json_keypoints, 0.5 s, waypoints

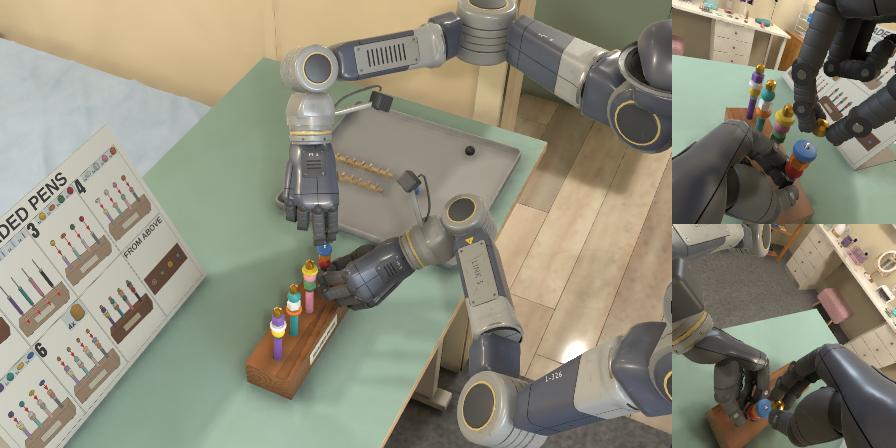R 526 -128 176, 2 -2 -100, -19 98 -2, 5, tips 15 37 124, 24 58 125, 7 56 125, -10 41 60, -21 40 55. L 522 -127 86, 74 -35 -58, -43 -90 0, 5, tips 15 -37 124, 21 -56 125, 4 -58 125, -12 -52 122, -27 -53 109. Base. Camera 393 808 1111, 9 -71 -70, -99 -12 0
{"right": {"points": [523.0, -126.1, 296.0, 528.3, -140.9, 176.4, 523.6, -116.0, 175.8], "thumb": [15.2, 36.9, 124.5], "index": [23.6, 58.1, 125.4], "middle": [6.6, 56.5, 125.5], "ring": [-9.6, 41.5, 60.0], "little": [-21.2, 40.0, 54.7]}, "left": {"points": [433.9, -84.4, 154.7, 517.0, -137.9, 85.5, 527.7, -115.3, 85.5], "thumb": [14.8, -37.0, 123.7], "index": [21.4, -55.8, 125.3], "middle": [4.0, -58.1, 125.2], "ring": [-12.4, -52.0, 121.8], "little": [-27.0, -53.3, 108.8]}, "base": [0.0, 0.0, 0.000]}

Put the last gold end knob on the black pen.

{"right": {"points": [518.8, -123.2, 279.0, 525.8, -137.1, 159.6, 522.1, -117.5, 158.7], "thumb": [15.9, 42.8, 122.7], "index": [23.3, 55.7, 124.7], "middle": [6.5, 54.8, 124.8], "ring": [-9.7, 41.7, 59.9], "little": [-20.9, 40.0, 54.6]}, "left": {"points": [433.8, -84.6, 154.5, 518.1, -135.9, 85.4, 526.7, -117.8, 85.4], "thumb": [16.3, -54.0, 117.0], "index": [20.4, -45.6, 121.4], "middle": [4.6, -50.3, 122.0], "ring": [-12.4, -51.9, 121.8], "little": [-27.7, -53.2, 109.4]}, "base": [-0.1, -0.1, 0.000]}
